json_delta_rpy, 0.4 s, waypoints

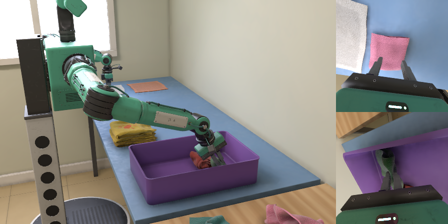R 539 -632 73, 48 -1 -88, -88 3 -48, 8. L 318 562 73, 0 1 -100, 0 -100 -1, 55. Base. Camera -58 -1732 740, 31 89 -34, 94 -33 -2

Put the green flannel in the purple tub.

{"right": {"position": {"x": -26.3, "y": 0.6, "z": -22.3}, "rotation": {"roll": 0.0, "pitch": -7.3, "yaw": 0.1}, "grip": 0.04}, "left": {"position": {"x": 0.1, "y": 0.1, "z": -0.1}, "rotation": {"roll": -0.1, "pitch": 0.0, "yaw": 0.0}}, "base": {"forward": 0.0, "left": -0.1, "turn_left": 0.0}}
